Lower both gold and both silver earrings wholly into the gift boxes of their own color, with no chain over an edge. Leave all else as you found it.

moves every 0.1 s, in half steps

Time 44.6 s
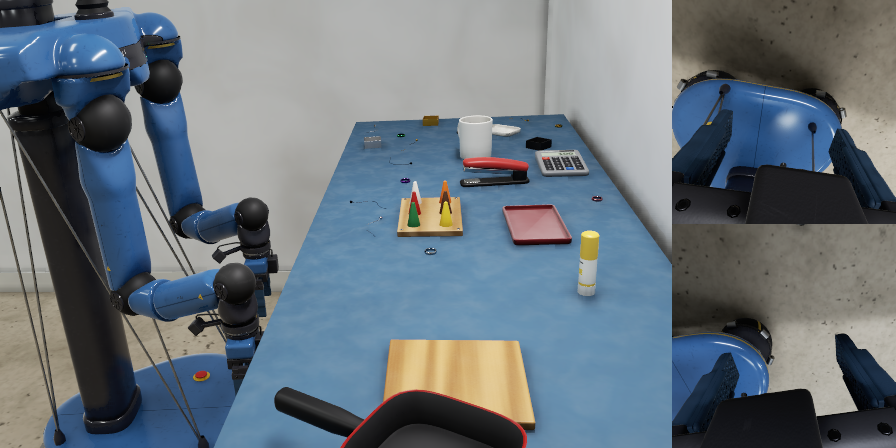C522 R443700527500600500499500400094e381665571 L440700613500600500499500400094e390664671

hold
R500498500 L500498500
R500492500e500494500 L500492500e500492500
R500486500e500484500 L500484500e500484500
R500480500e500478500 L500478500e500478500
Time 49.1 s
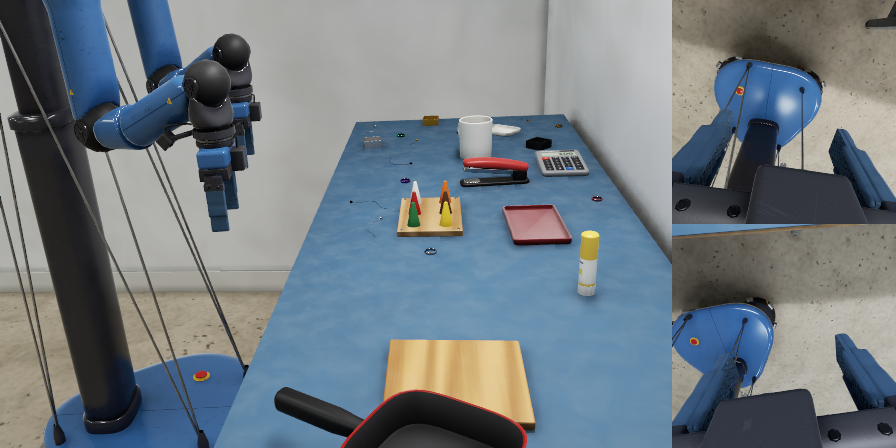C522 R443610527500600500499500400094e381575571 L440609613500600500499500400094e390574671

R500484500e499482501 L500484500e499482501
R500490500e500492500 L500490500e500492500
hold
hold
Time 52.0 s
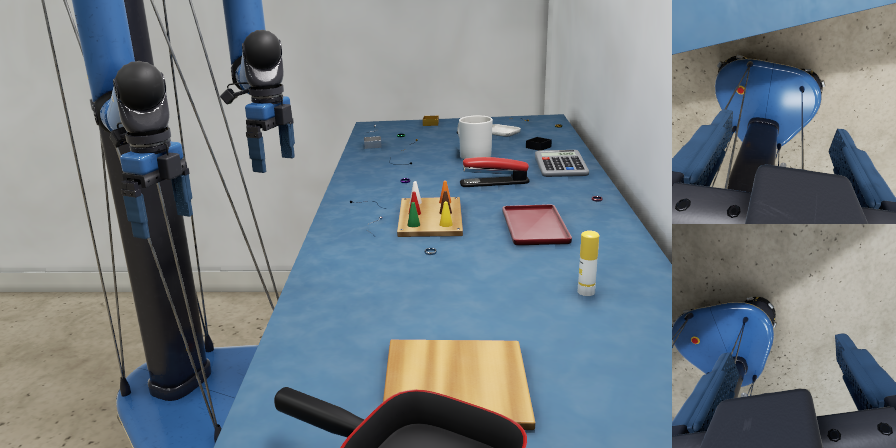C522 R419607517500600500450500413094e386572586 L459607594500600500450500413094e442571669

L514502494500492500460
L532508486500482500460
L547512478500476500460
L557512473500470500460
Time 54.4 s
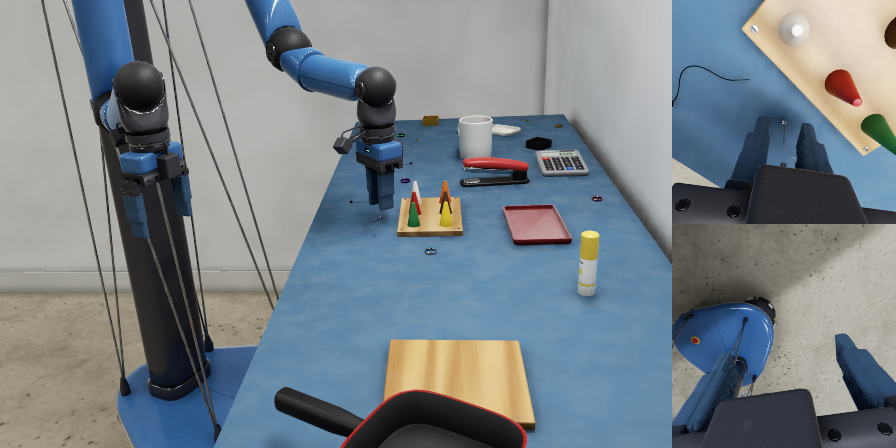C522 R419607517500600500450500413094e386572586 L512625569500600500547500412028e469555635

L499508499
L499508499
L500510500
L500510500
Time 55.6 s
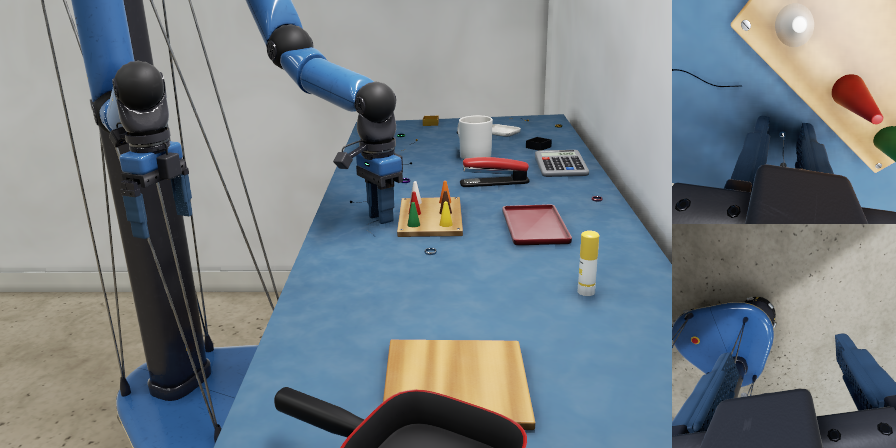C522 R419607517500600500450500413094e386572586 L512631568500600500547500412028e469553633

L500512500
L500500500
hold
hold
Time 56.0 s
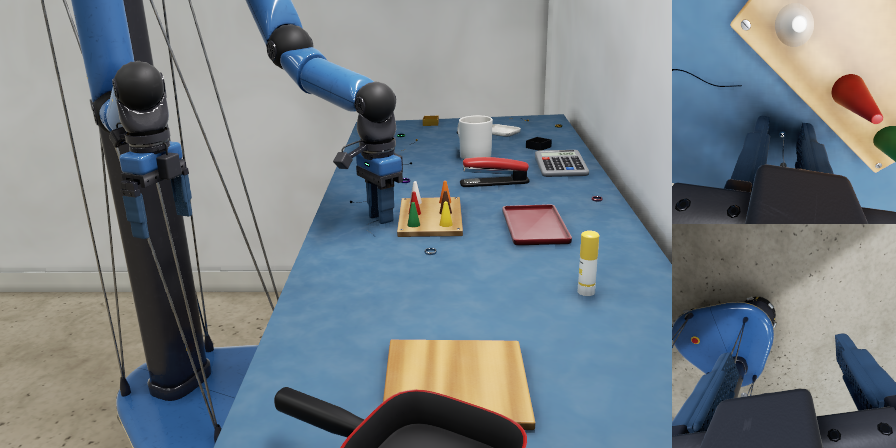C522 R419608517500600500450500413094e386572586 L512631568500600500547500412028e469553633

hold
hold
hold
L501500501500500500472
hold
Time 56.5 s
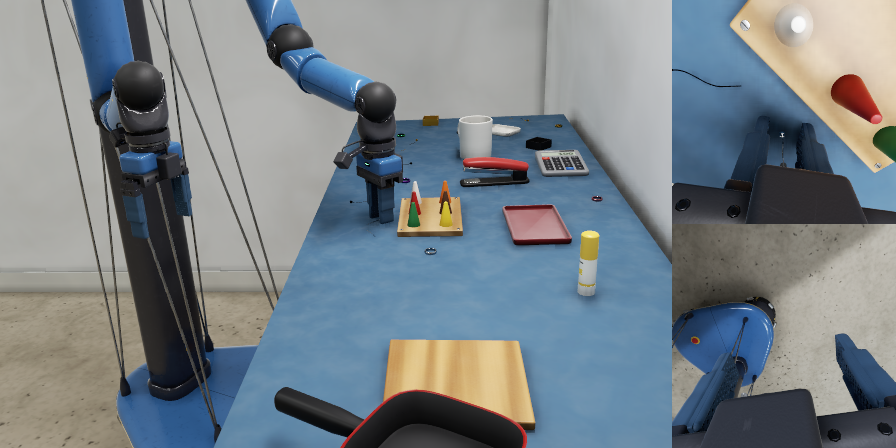C522 R419607517500600500450500413094e386572586 L512631568500600500547500412028e469553633

hold
hold
hold
hold
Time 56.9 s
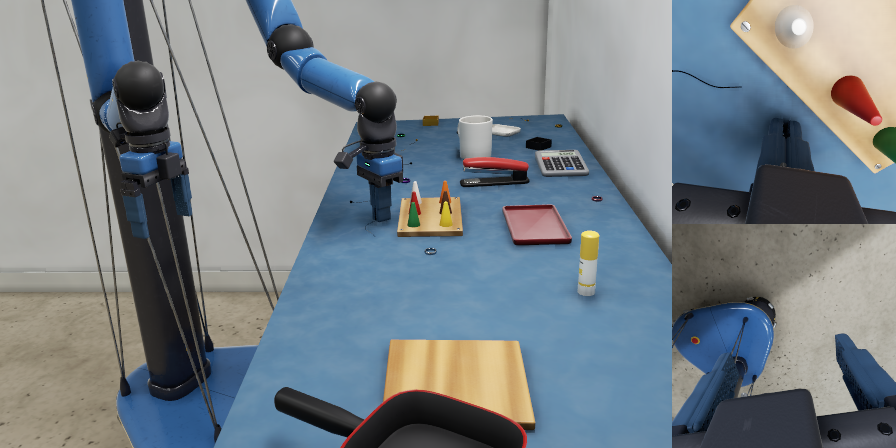C522 R419607517500600500450500413094e386572586 L512631569500600500547500412004e469553634

hold
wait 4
L497488489
L495474476
L494460465
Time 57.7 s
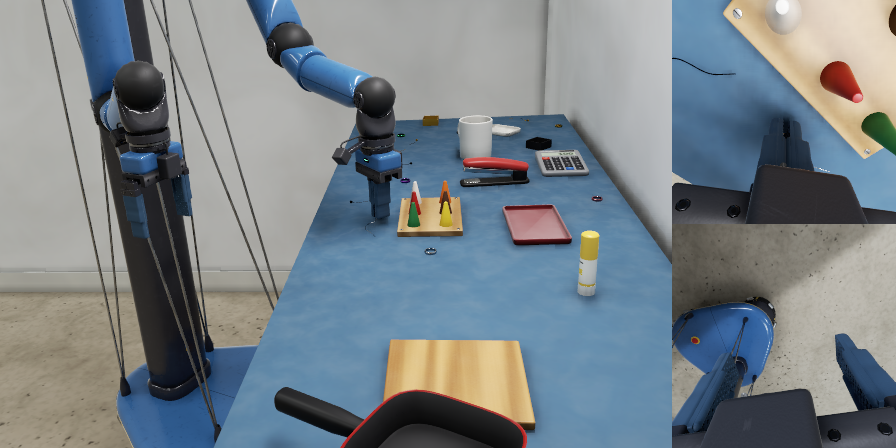C522 R419607517500600500450500413094e386572586 L511627565500600500547500412004e469552632

L492450455
L490442448
L490438448
L494444456
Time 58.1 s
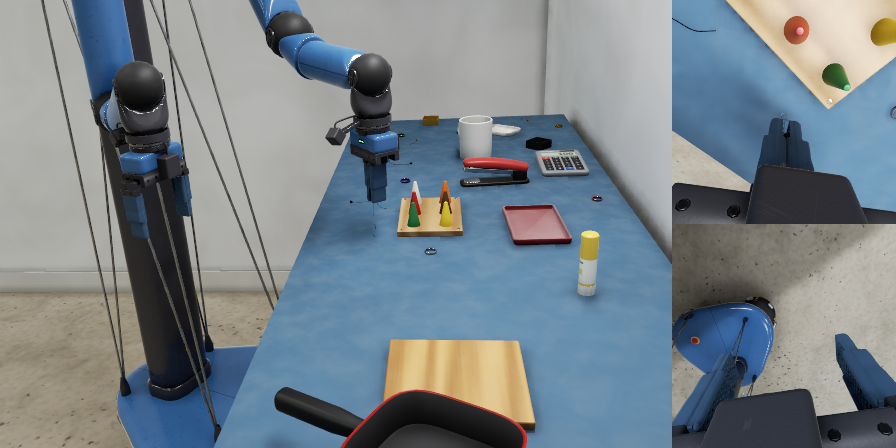C522 R419607517500600500450500413094e386572586 L509615554500600500547500412004e471546624

L494452468
L495458479
L497460489
L500462506
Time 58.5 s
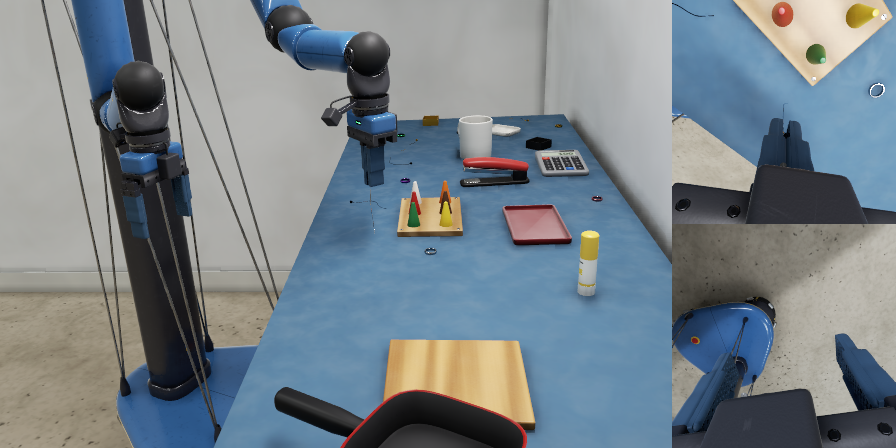C522 R419607517500600500450500413094e386572586 L509605550500600500547500412004e471542620

L502464521
L503470541
L504476561
L507484582
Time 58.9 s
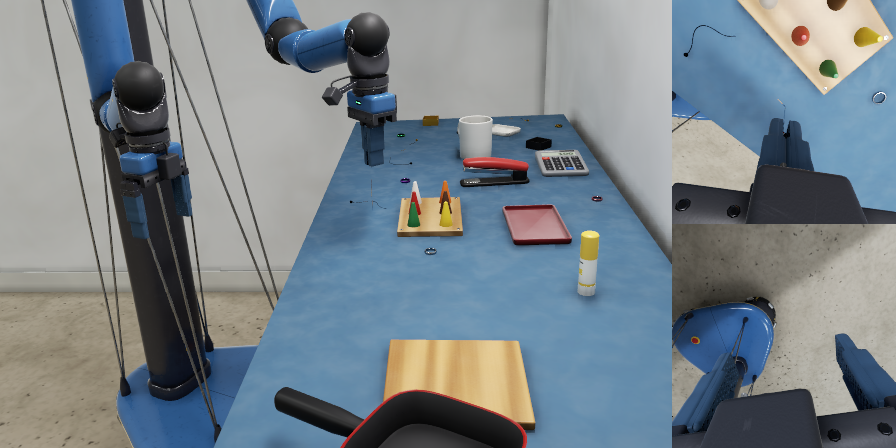C522 R419607517500600500450500413094e386572586 L510599560500600499547499412004e469549627

L506492597
L508498604
L510500609499500499500
L510502609498500496500
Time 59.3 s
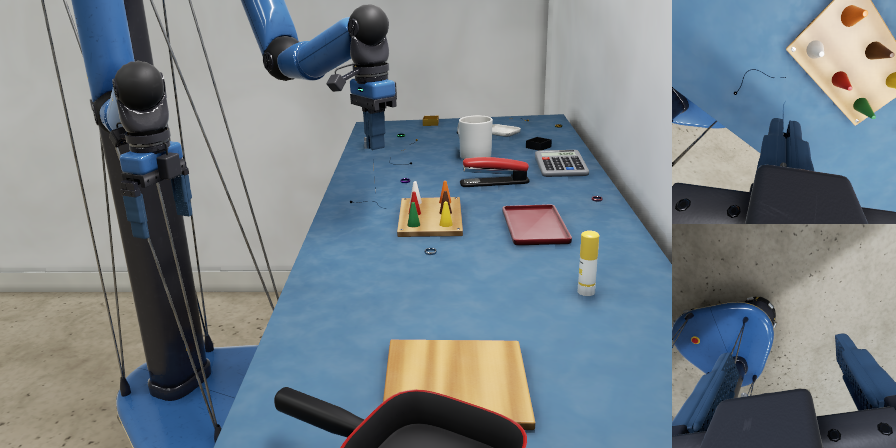C522 R419607517500600500450500413094e386572586 L511598584501600498547497412004e465561644

L510502609498500496500
L510502609497500494500
L511502610495500493500
L512500608495500493500
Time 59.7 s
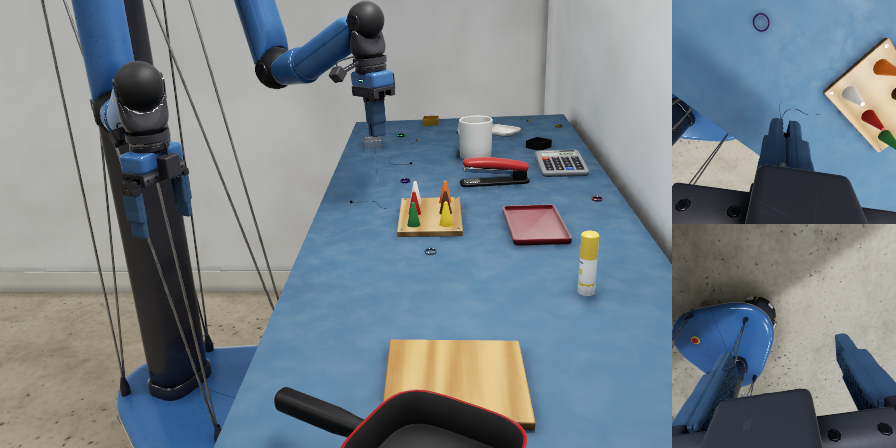C522 R419607517500600500450500413094e386572586 L514598608506600494547492412004e458568661

L511500607498498493500
L510502609
L511502610501500496500
L511502610503500494500
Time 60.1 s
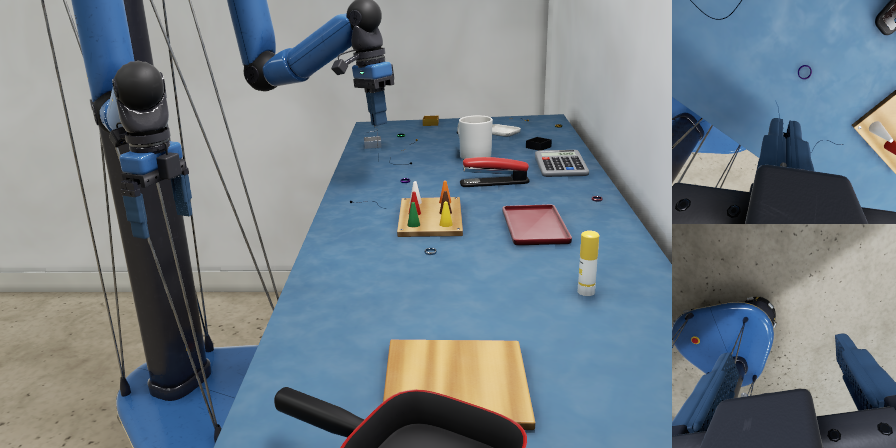C522 R419607517500600500450500413094e386572586 L516598632510599493547489412004e449571673

L511502610504500496500
L511500610506500497500
L510500611506500497500
L508502610507500498500
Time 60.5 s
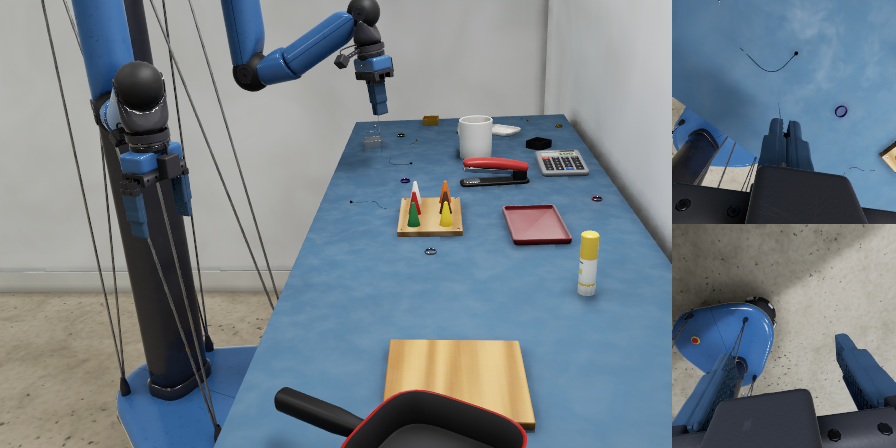C522 R419607517500600500450500413094e386572586 L518598656512599496546490412004e441572679

L507502612507498498500
L503500610507498498500
L498500609508500500500
L490502610507500501500
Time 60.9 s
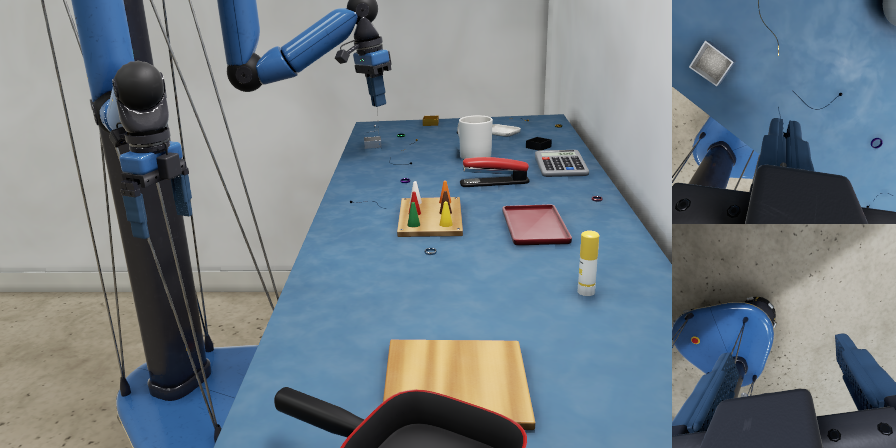C522 R419607517500600500450500413094e386572586 L518598680512599500547494412004e438572680

L485502605507500501500
L483500593
L481500577506500500500
L484502559
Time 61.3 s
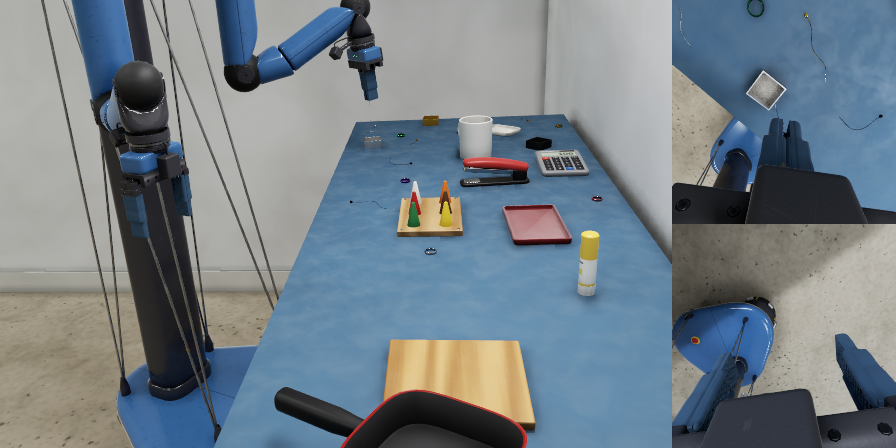C522 R419607517500600500450500413094e386572586 L514598699512599503547497412004e436572679

L491500543
L495500523
hold
hold
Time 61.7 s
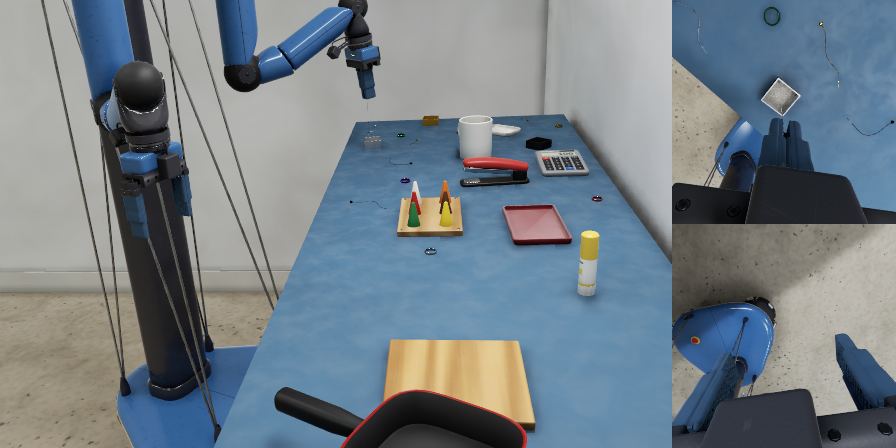C522 R419607517500600500450500413094e386572586 L513598703512599504547497412004e436572678

hold
hold
hold
hold
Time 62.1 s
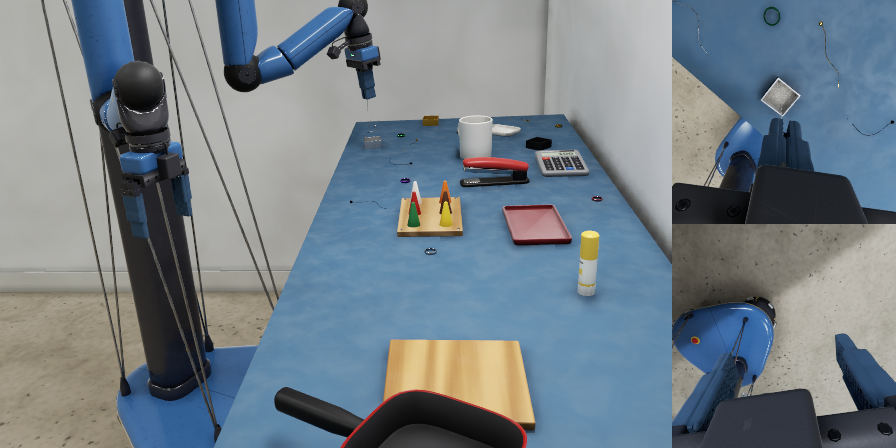C522 R419607517500600500450500413094e386572586 L513598703512599504547497412004e436572678

hold
hold
hold
hold
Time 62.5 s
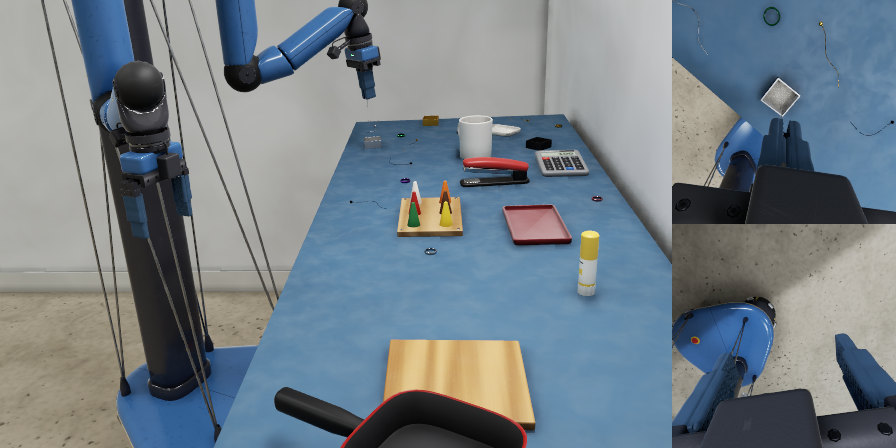C522 R419607517500600500450500413094e386572586 L513598703512599504547497412004e436572678

hold
hold
hold
hold
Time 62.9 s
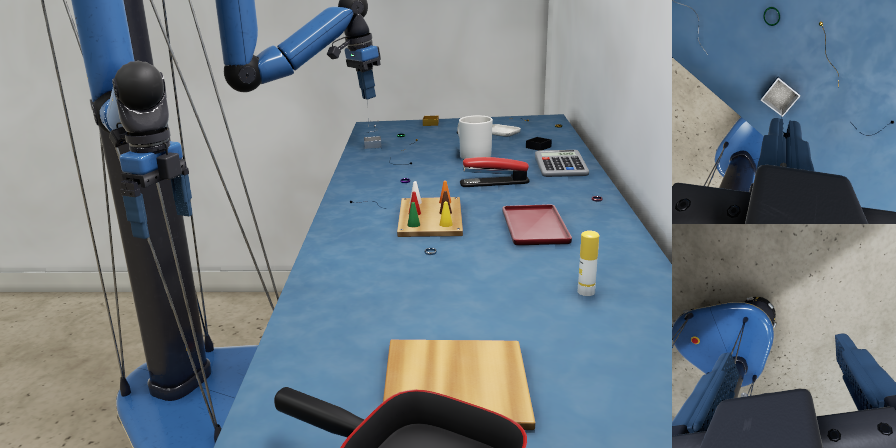C522 R419607517500600500450500413094e386572586 L513598703512599504547497412004e436572678

hold
hold
hold
L503500503
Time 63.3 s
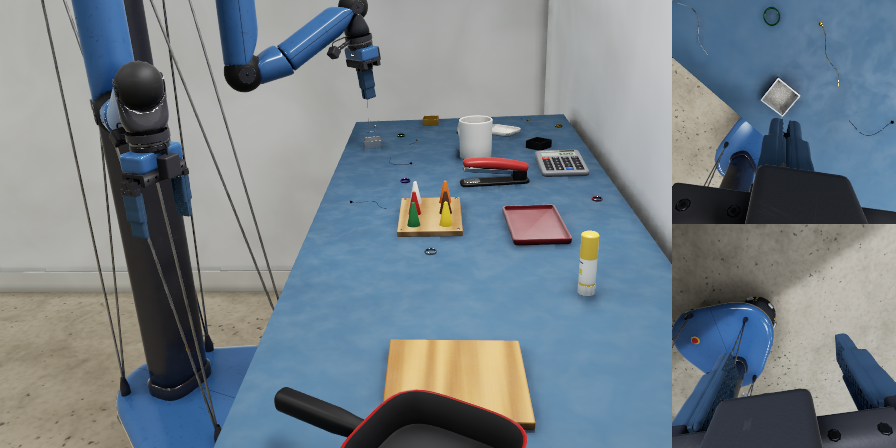C522 R419607517500600500450500413094e386572586 L513598703512599504547497412004e436572678

L506504505
L507508507500500503500
L507514507499500504500
L506522505499500507500
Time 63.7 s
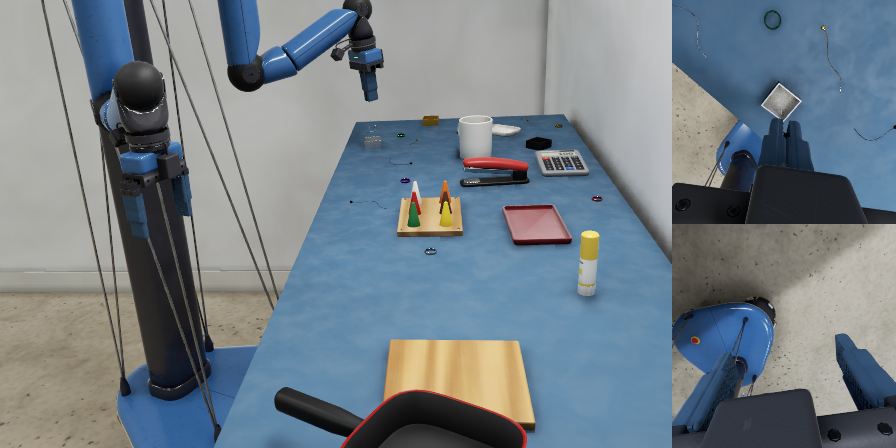C522 R419607517500600500450500413094e386572586 L515601705510599503547498412004e438572679

L504526504498500509500
L503530503498500509500
L501534501498500509500
L500534500496500507500
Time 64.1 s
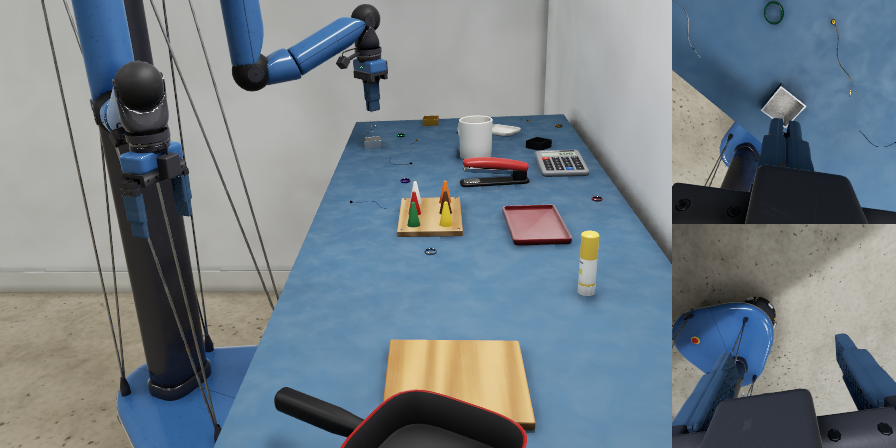C522 R419607517500600500450500413094e386572586 L515608705503600501547500412004e441572680

L500534500497500506500
L500534500
L499534499
L499534499499500501500
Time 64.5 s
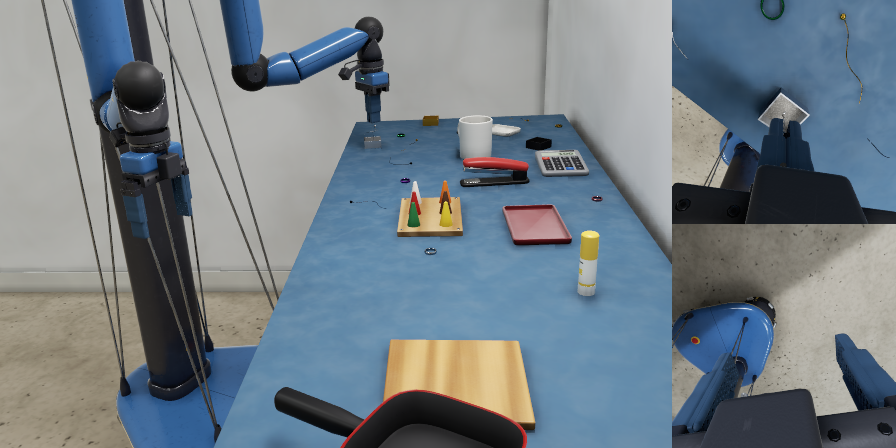C522 R419607517500600500450500413094e386572586 L515616705501600500547500412004e440572680

L500534500
L500532500
L500530500
L500526500
